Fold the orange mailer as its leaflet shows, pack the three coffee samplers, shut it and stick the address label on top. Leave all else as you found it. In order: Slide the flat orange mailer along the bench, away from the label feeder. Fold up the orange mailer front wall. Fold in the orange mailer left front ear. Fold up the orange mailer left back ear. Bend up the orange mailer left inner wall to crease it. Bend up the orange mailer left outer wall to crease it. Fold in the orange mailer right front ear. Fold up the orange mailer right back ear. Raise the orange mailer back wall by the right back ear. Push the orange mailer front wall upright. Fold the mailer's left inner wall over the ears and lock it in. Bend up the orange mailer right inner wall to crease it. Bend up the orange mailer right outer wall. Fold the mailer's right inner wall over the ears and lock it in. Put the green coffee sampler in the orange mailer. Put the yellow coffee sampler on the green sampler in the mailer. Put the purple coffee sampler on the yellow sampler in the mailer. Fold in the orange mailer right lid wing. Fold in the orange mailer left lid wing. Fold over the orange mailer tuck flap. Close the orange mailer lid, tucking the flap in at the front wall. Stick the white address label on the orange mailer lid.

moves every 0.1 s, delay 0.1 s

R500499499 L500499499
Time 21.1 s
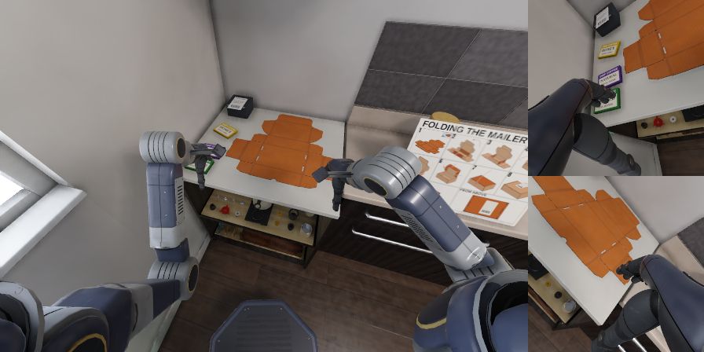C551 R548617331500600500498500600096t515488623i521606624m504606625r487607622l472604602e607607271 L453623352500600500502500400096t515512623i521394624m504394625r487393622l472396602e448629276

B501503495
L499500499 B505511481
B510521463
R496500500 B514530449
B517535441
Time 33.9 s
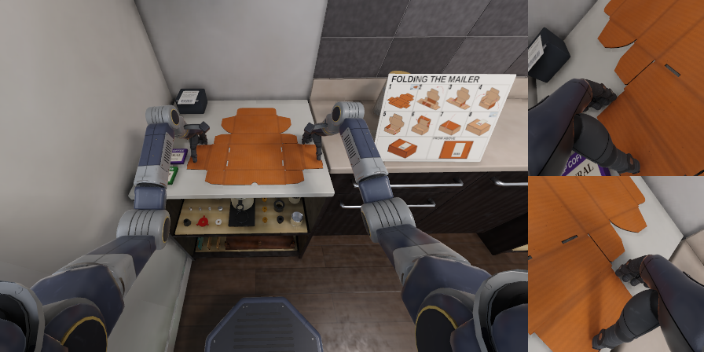C551 R548638391503600493465508593093t515493624i521602625m504601625r488601622l472601604e572609300 L437637389499600493487493401094t515507624i521398625m504398625r488399622l472399604e432612295

R500501465i500497501 L500501463i500502501
R501501465499499500500 L501501463
R501501465 L501502464e498515478
R500501465 L501502464
R500501467 L500502464i500502500
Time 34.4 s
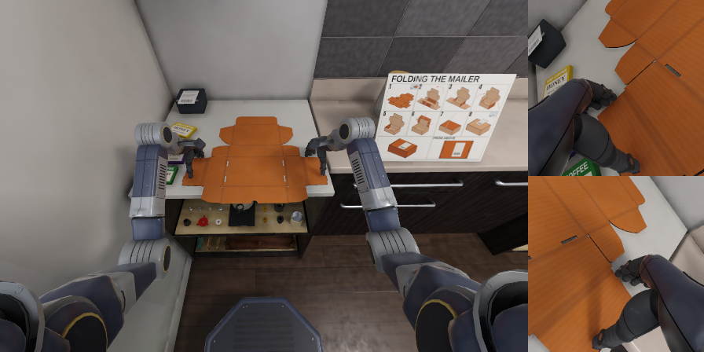C551 R548638373503600493464507593092t515493624i521600626m504600625r488601622l472601604e575620287 L438637370499600493488493401093t515507624i521399626m504400626r488399622l472399604e432624282

R501501474 L500502471
R500499482 L500500481i500502500
R500489493i501499500 L500490492
R500479501 L500480500
R500483503i500501500 L500483502i500499500m500499499
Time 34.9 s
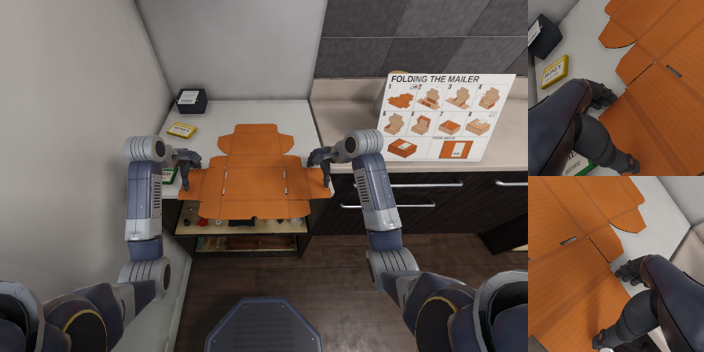C551 R549636361503600492464508593092t515493624i521599626m504600625r488601622l472601604e575625280 L438636358499600492488492401091t515507624i521401625m504401626r488399622l472399604e433628275

R500493501
hold
L500499499m500499500
hold
hold
R500500500 L500499500
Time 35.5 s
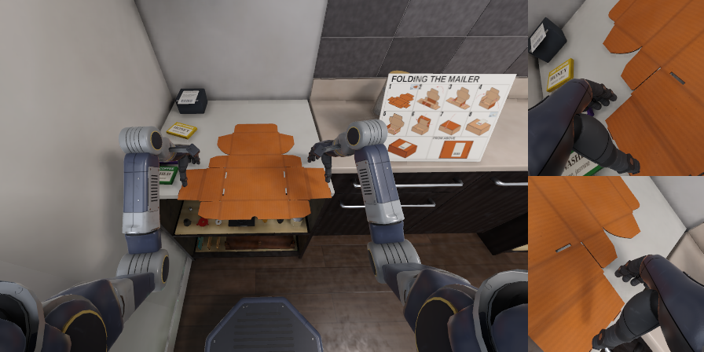C551 R548631362503600492464509593092t515493624i521600626m504600625r488601622l472601604e575623283 L438632359499600491488491401093t515507624i521400625m504399625r488399622l472399604e432626278

hold
L501500500
hold
hold
hold
R491498502500495500500 L509493493503502499500t500490500i500508500m500509500r500508500l501506503
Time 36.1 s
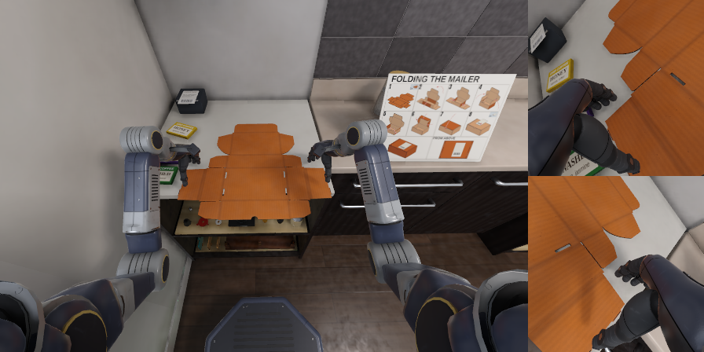C551 R548632362503600492464509593092t515493624i521600626m504600625r488601622l472601604e575622283 L438632359499600491488491401093t515507624i521400625m504399625r488399622l472399604e432626278

R482496505501491501500 L519486485507505497500t500487500i500512500m500512500r500512500l501509504
R473494508501487501500 L529483476511509495500t500488500i500511500m500512500r500512500l500510504
R467493509501484501500 L534484468513511494500t500488500i500511500m500512500r500512500l500511502
R464493508502482501500 L535490462514511494500t500487500i500512500m500512500r500512500l500511501
R464495506502482502500 L533496459514512494500t500488500i500511500m500512500r500512500l500513500
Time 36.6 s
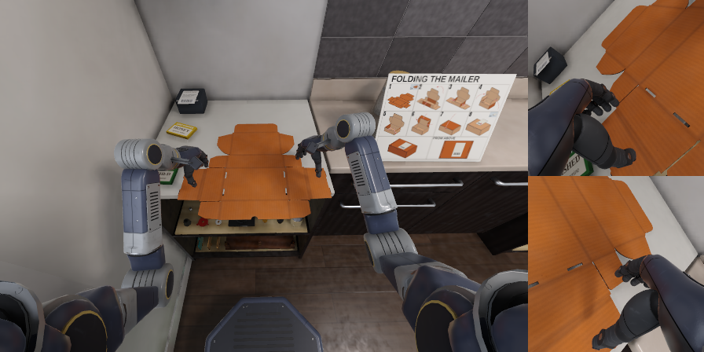C551 R537630366504600493447508584092t515493624i521600626m504600625r488601622l472601604e573619289 L450625350505600506476507403064t515493624i521414626m504414625r488413622l472411609e436631269

R463499501502482502500 L532499456513512494500t500490500i500512500m500512500r500512500l500512500
R463502496502482502500 L531500456513512494500t500492500i500505500m500505500r500505500l500505500
R463504492502483502500e493497506 L530502456514512494500t500498500i500506500m500505500r500505500l500504500
R464505490502483502500 L529505457514512493500t500497500
R465506488502482502500 L528516463514512493500t500498499i500503499m500501499
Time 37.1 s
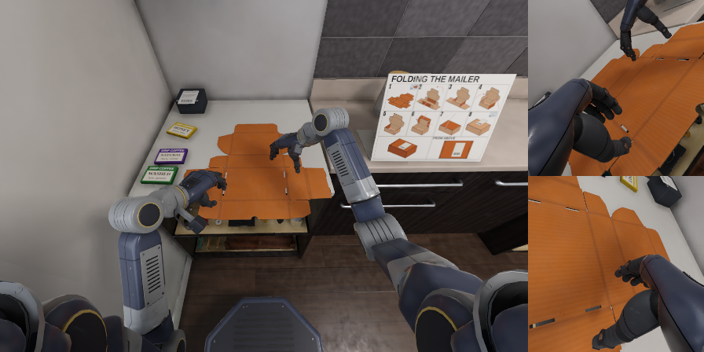C551 R517630366502600498421503561092t515493624i521600626m504600625r488601622l472601604e569615295 L468624328520593530458536417035t515478624i521428626m504428625r488428622l472426609e449637235

R467508489501483502500 L525526472513511494500t501487497i500507498m500503499
R480513493501490501500 L517528484510509496500t500497500i500502500m500501500
R493516498 L508523494507506497500t500492499i500504500m500503500
R499514500 L503514499504503498500t499506502i500496501m500499501
R501509499 L501505499t499505501
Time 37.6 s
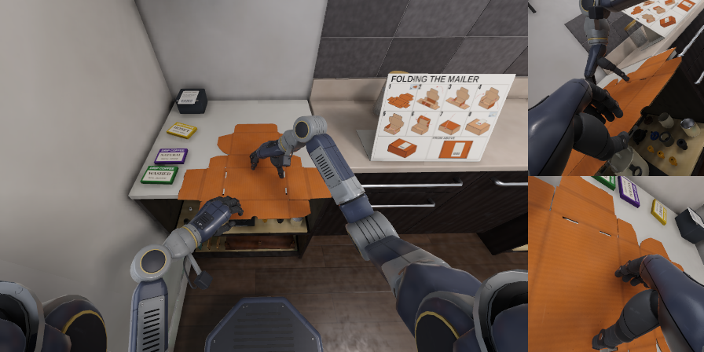C551 R503636363501600500409500542092t515493624i521600626m504600625r488601622l472601604e565616295 L480635316535582544449557435023t516471623i521434625m504432625r488430622l472428609e461627206

R501507499
R500507499
R500509499
R501510499
R501510499m500501501
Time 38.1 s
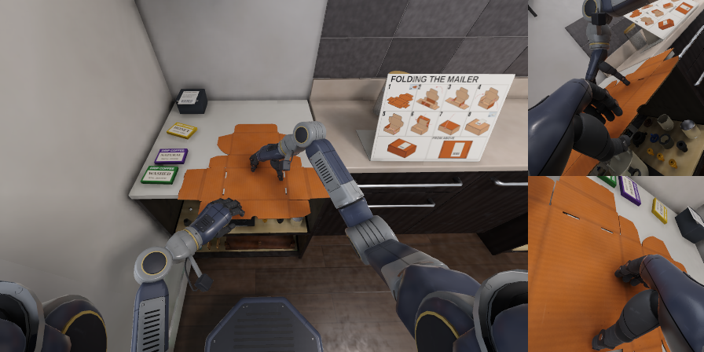C551 R503638364499600502409498542092t515492624i521600626m504600624r488601622l472601604e564618294 L480636317536582545449558436030t515475624i521431625m504431625r488430622l472428609e461627206

hold
Rt500502500i500501499m500501502
hold
Rt500502501m499502502
Rt499503501
hold
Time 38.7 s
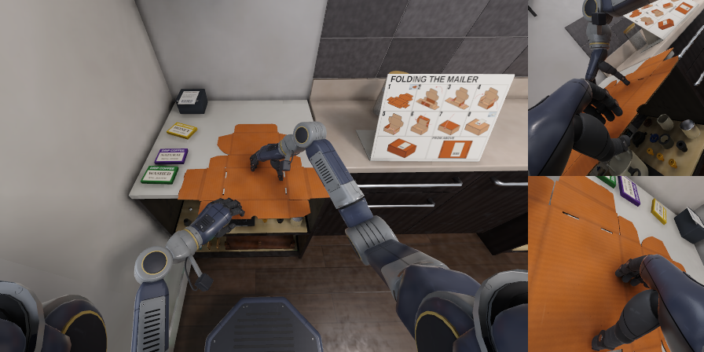C551 R503638364499600502409498542093t515492624i521601625m504599625r488601622l472601604e564618294 L480636317536582545449558436030t515475624i521431625m504431625r488430622l472428609e461627207

L500500501
Rm499503502
hold
hold
R501513498t500503500 L500508504
R501514498t500503501m499503501 L500516509
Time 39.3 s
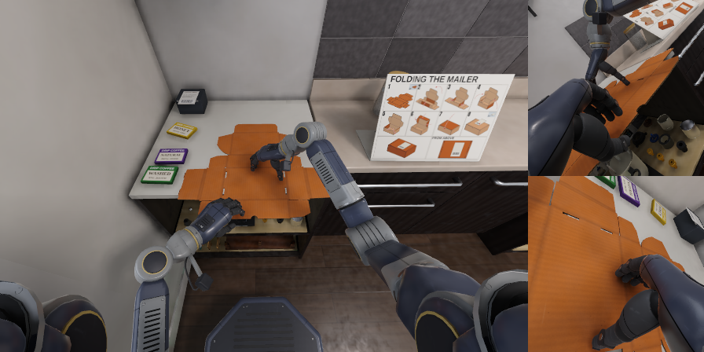C551 R503638364498600503409497542092t515493624i521601625m504600626r488601622l472601604e564618294 L480637317536582545449558436030t515475624i521431625m504431625r488430622l472428609e461627207

Rt500503501 L500512516
L499503519
L499495513499499501500
L500491505498498501500
Rm499504500 L501486502497495502500
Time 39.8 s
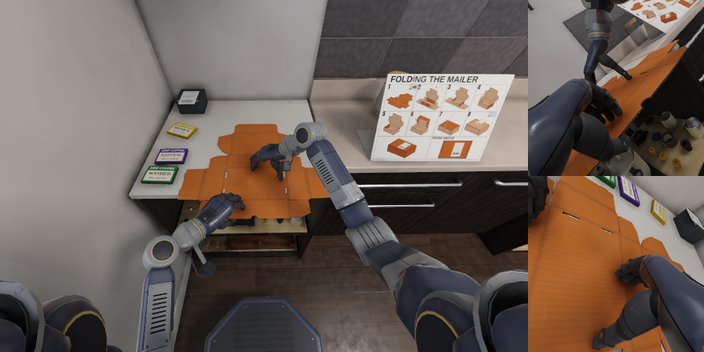C551 R503638364498600503409497542092t515493624i521601625m504600626r488601622l472601604e565618294 L480639324535582544449557435031t515477625i521431625m504431625r488430622l472428609e458631213

L501481503496492503500
L500479507494491504500
R501514498 L500479512493490504500t500495499
L499480517493489504500
Rt501503500 L499482521493489504500t500492499
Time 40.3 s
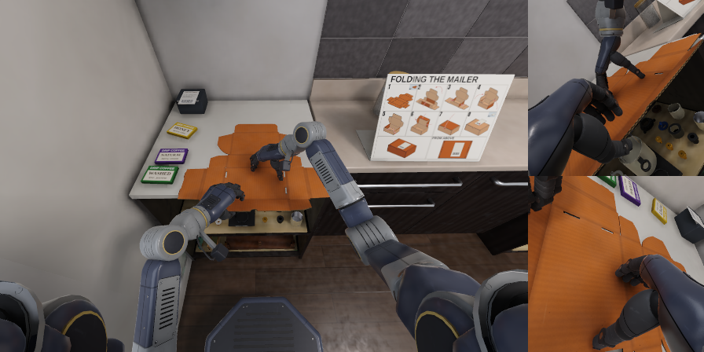C551 R503638364499600502409498542092t514493625i521601625m504600625r488601622l472601604e565618294 L480630327523589540457546422035t515481625i521431625m504431625r488430622l472428609e455633219

L499486524492489504500t499491499
Rm500503501 L499490526492488504500t499490498
L499495528492488503500t499489498
Rm501502502 L499499529491488503500t499489498
L499504529492490502500t500490498e487492546
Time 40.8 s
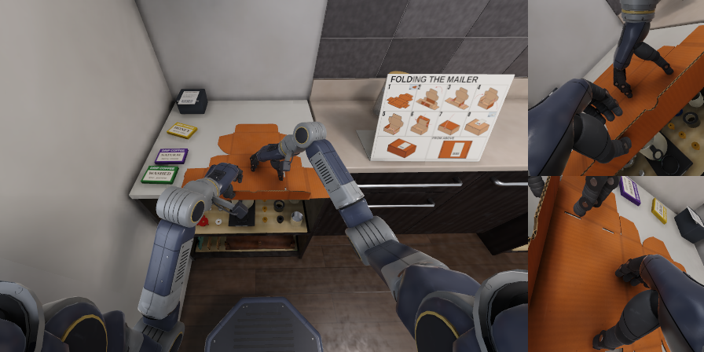C551 R503638364499600502409498542093t515493624i521601625m503602625r488601622l472601604e565618294 L478624340509595530473531409032t515478624i521431625m504431625r488430622l472428609e444637247

Rm501501502 L499507527495492501500e491492532
L498509521497496501500t500491499
Rm501501501 L499510515
Rt501502501 L499511513t500492499
L499511510
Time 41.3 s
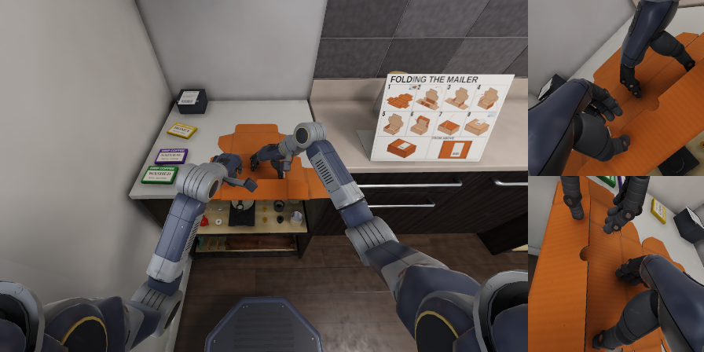C551 R503638364499600503409498542093t515493624i521601625m504601625r488601622l472601604e565618294 L478627351504597524482524405029t515474624i521431625m504431625r488430622l472428609e440634263

L497501497
Rm501500501 L495493484
L491491475
L487496468t499498499
L480507465499500500500t499500500
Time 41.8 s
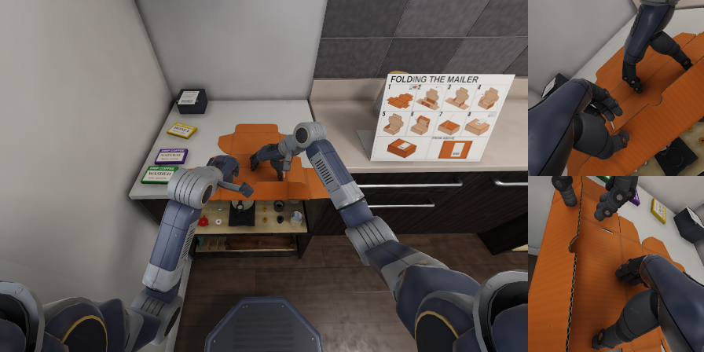C551 R503638364499600503409498542093t516493624i521601625m504601625r488601622l472601604e565618294 L475624343505597525482525405024t516469623i521431625m504431625r488430622l472428609e440635259

Rt500502501 L473515466t499502500
L471515479t499504501
L470510494t500506501
Rm501500501 L470508501
L472508501
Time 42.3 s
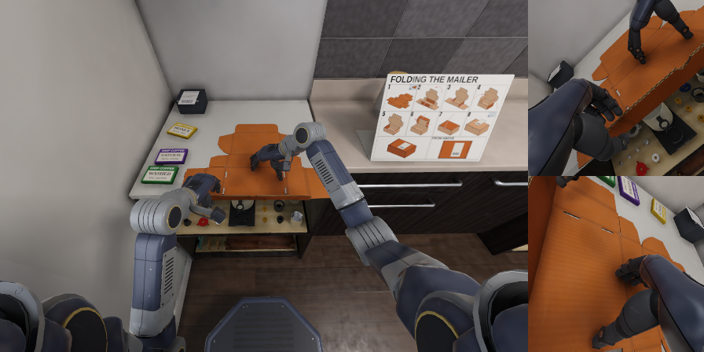C551 R503638364499600503410498543092t515494625i521601625m504601625r488601622l472601604e565618294 L460630333505597524482525405028t515474624i521431625m504431625r488430622l472428609e447638239

Rt500502500 L483505500
hold
Rm501500502
hold
hold
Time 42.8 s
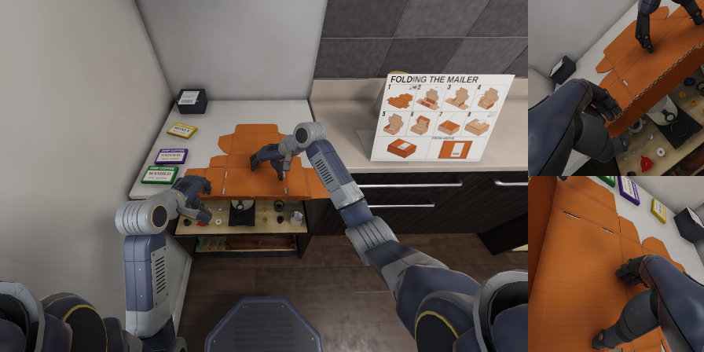C551 R503638364499600503410498543093t515493624i521601625m504601625r488601622l472601604e565618294 L454632332505597524482524405030t515475624i521431625m504431625r488430622l472428609e449637237

hold
R501514498497500498500m500499501 L498497511
Rt499502500 L497493520500501500500
L500492523
R501514498 L503492522
Rt500503501 L508492520
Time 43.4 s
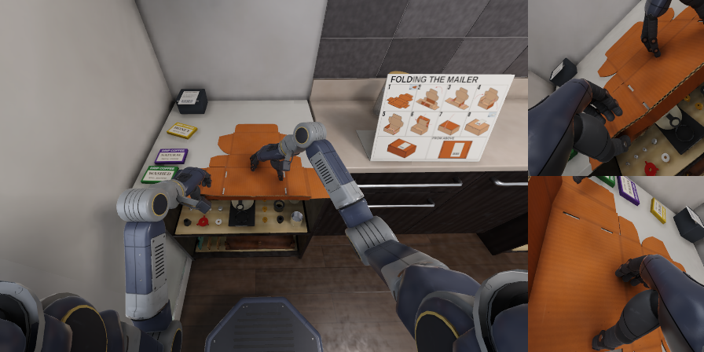C551 R503638364499600502410498543093t515492624i521601625m504601625r488601622l472601604e565618294 L454629339505597523481524405031t515476624i521431625m504431625r488430622l472428609e444637246

L513492517
Rt500504502 L518493512
L521493507t501497500
L523495503
Rt499504501 L524498500
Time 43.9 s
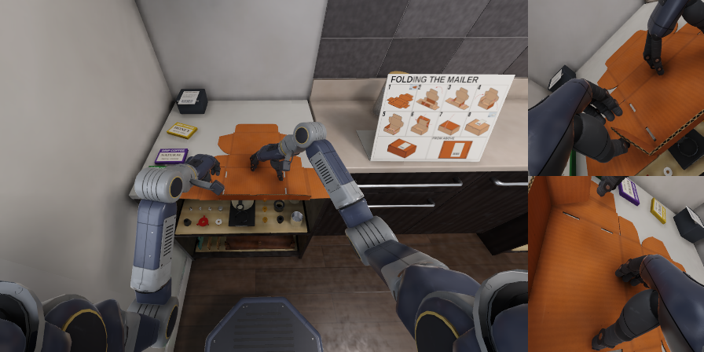C551 R503638364499600502410498543093t515493624i521601625m504600625r488601622l472601604e565618294 L462625347505597523481524405031t514477624i521431625m504431625r488430622l472428609e439636257

Rm500500502 L523501496t502498500
L521503492
Rt499504500 L518505487
Rt499504500 L516507484t502499500
L512509484
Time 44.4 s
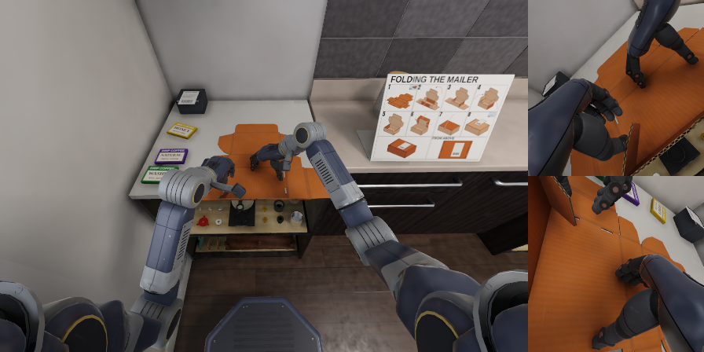C551 R503638364498600502410498543093t515493625i521601625m504600625r488601622l472601604e565618294 L473626344505597524481524405029t514474625i521431625m504431625r488430622l472428609e441636257

Rt499505501 L508507487t502501500
L504489499
L501472510
L499468509t501502500e489489544
L497472507500500500500t500502500
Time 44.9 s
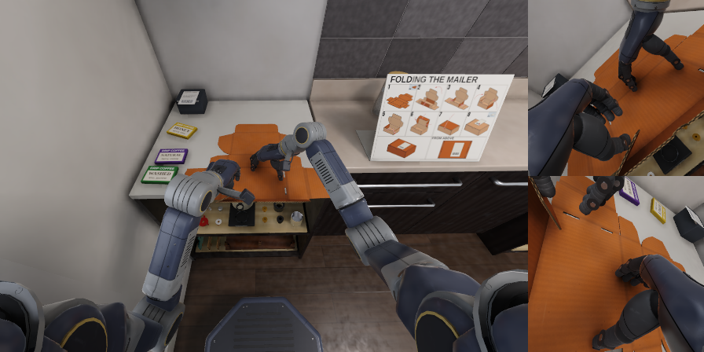C551 R503638364499600502410498543093t515493624i521601625m504601625r488601622l472601604e564618294 L477622341505597524481524405029t516474624i521431625m504431625r488430622l472428609e441635259

Rm499499502 L487483519502498500500t499501500
Rt499505501 L478496535503496499500
L472503541504495499500
L469505541504495500500
Rt499506501 L468508539505495500500
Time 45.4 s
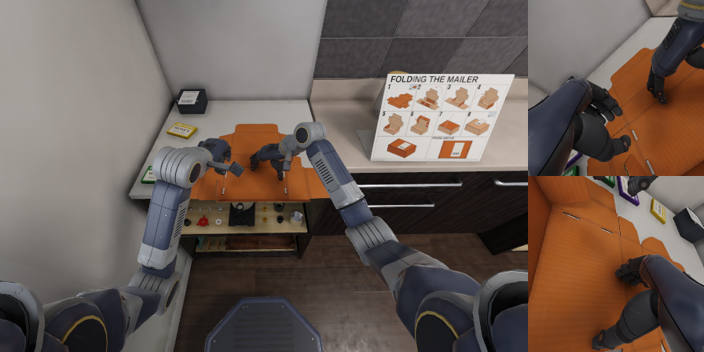C551 R503638364498600502410498543093t515493624i521601625m504601625r488601622l472601604e564618294 L469615354504596528486528405030t516476624i521431625m504430625r488430622l472428609e437631271

Rm499499501 L467511538505495500500
L467513537505495500500
L468516536505495499500
Rt499506502 L473524534505495499500
L479530530505495500500
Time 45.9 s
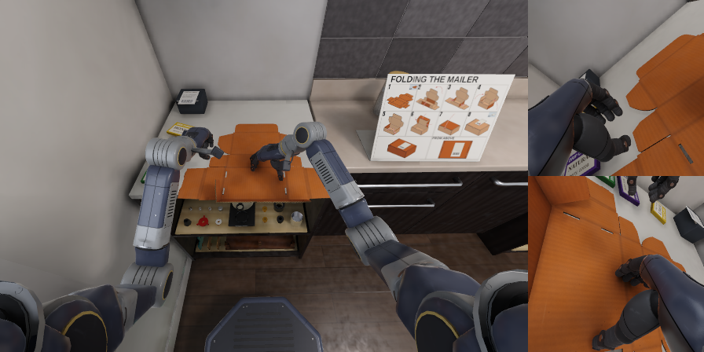C551 R503638364499600502410498543093t515493624i521601625m504601625r488601622l472601604e565618294 L451621375502594535495535407030t516476624i521431625m504430625r488430622l472428609e434630273

L487529521504495500500
Rt499506501 L494522512503497500500
Rm500499502 L498513505
hold
hold
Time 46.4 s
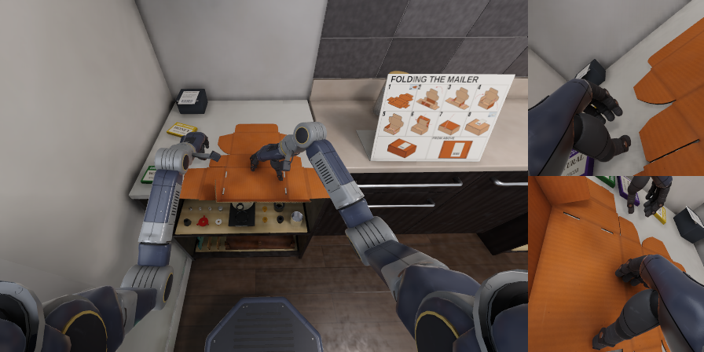C551 R503638364499600502410498543093t515493624i521601625m504601625r488601622l472601604e565618294 L444633385500591540501540409030t516476624i521431625m504430625r488430622l472428609e434630272

hold
L501505501
R501514499 L502510501
L502511501
L502508501
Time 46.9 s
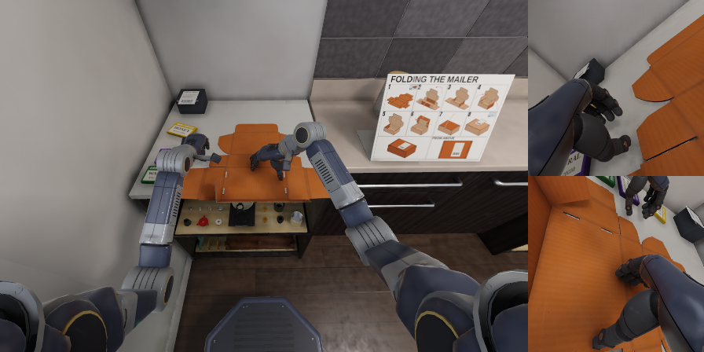C551 R503638364499600502410498543093t515493624i521601625m504601625r488601622l472601604e565618294 L445635386500591541501541409030t516476624i521431625m504430625r488430622l472428609e435631271

L505505500
Rt499507501 L509505500t500501500
L511504501
L509502500
L507498500t502504501
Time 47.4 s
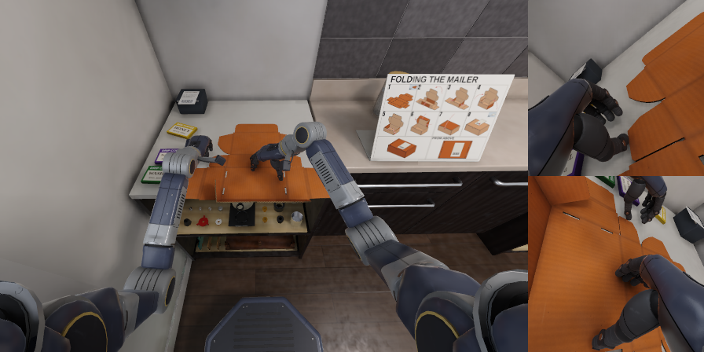C551 R503638364498600502410498543093t515493624i521601625m504600625r488601622l472601604e564618294 L448636386500591541501541409027t513473624i521431625m504430625r488430622l472428609e436631271

L505494500t504505501
L505489500t506505502
L506487499t507504501
Rm499500501 L508486499t509503501
L510486500t510502501
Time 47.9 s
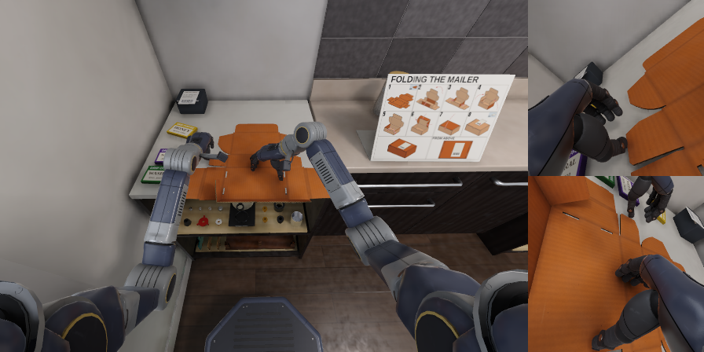C551 R503638364498600502410498543093t515492624i521601625m504600625r488601622l472601604e565618294 L449632386499591541500541409031t510476624i521431625m504430625r488430622l472428609e436630272

Rt499509501 L511487500t511502501e497495508
Rt499509502 L513488500t512502501
Rm499500502 L515489500498502498500t513502501
L518491501497505497500t514501500
Rt499509502 L522494501496506496500
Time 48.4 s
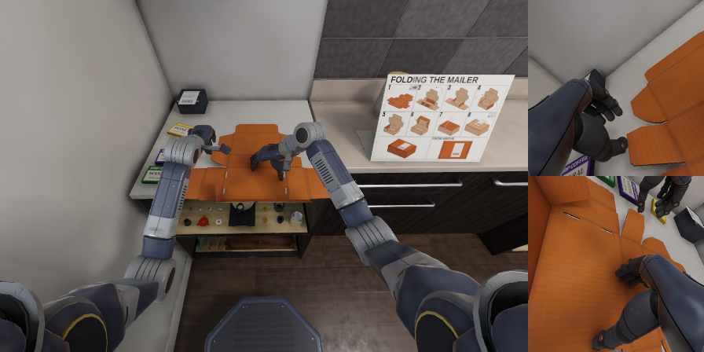C551 R503638364499600502410498543093t515492624i521601625m504600625r488601622l472601604e565618294 L453624386500592540500540408030t511476624i521431625m504430625r488430622l472428609e435628277

L525498501496506496500t514502500
L528505502495507497500t514502501
L529513503494507497500
Rt500508501 L526520504495506497500t504506502
Rt500507501 L522522503495506497500t500508502
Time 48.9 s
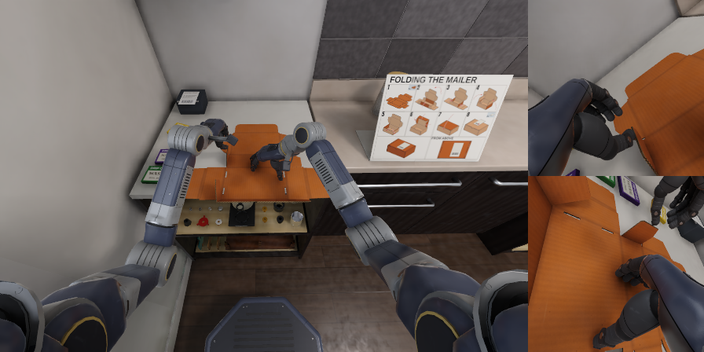C551 R503638364499600502410498543092t514494625i521601625m504601625r488601622l472601604e564618295 L466621386510594533490534406026t528471623i521431625m504430625r488430622l472428609e435624284

L520519501497505497500t498505501
Rm499499501 L517518500499503499500t496503500
L513520500t495501500
L508519500t494500500
Rm499498502 L503516500t492499500
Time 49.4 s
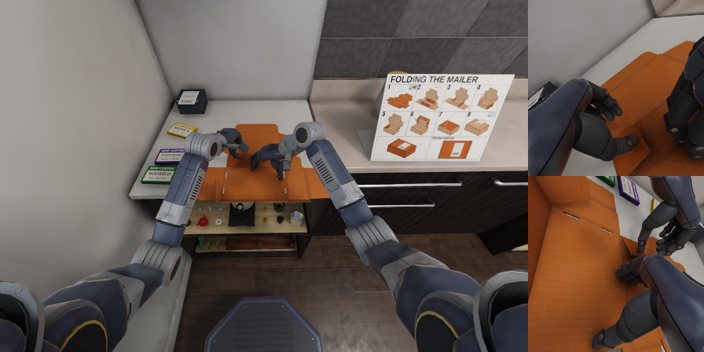C551 R503638364499600502410498543093t515493624i521601625m504601625r488601622l472601604e564618294 L476632386515595527484529406033t523479625i521431625m504430625r488430622l472428609e438625283

L498509500t492499500
L493493501499500500500t492499500
L487473502t491500500
L482461502t495500499
L474464499t500499500
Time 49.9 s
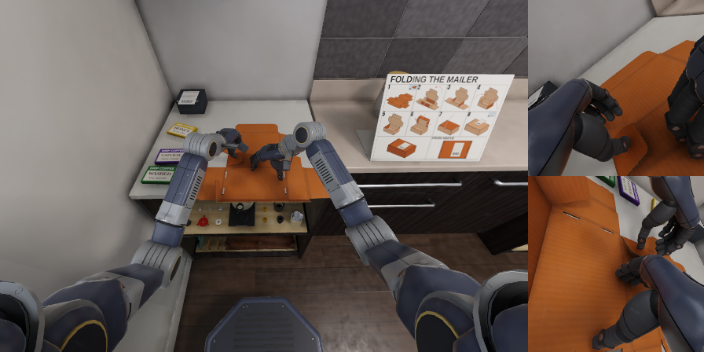C551 R503638364499600502410498543093t515493624i521601625m504601625r488601622l472601604e564618294 L474629386515595527484529406031t513476625i521431625m504430625r488430622l472428609e437624284

L465476491503500500500t503500500
L457487484505501501500
L454494480506501501500t502500500
L454496479507501501500e487512473
L456500477506501501500
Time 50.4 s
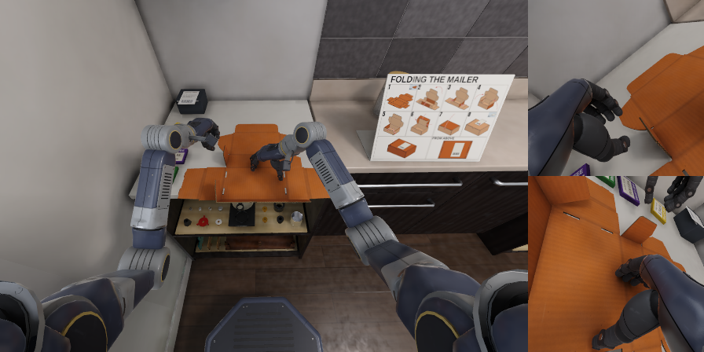C551 R503638364499600502410498543093t515493624i521601625m504601625r488601622l472601604e565618294 L454617380514593533483535408031t514476624i521431625m504430625r488430622l472428609e431626279

L458504474506501501500
Rt499508502 L460508471506501501500
L463512470506502501500
Rm498498501 L470522474506502501500
L478531480506501501500
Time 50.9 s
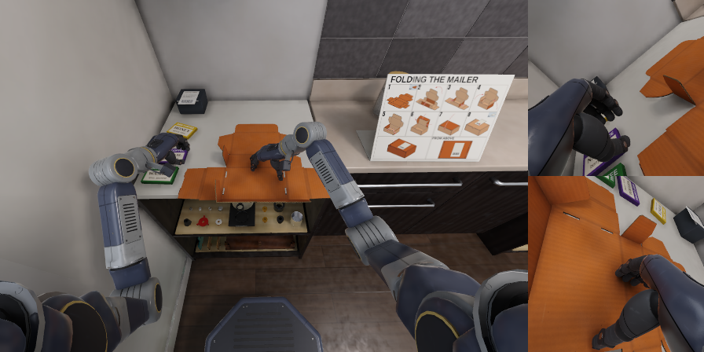C551 R503638364498600502410498543092t515493625i521601625m504600625r488601622l472601604e565618294 L431619366513588545480547414030t514476624i521431625m504430625r488430622l472428609e431633262

Rt499508501 L490531489504500500500
L499525496503500500500
Rm499499502 L501514500
hold
R502514499498501498500
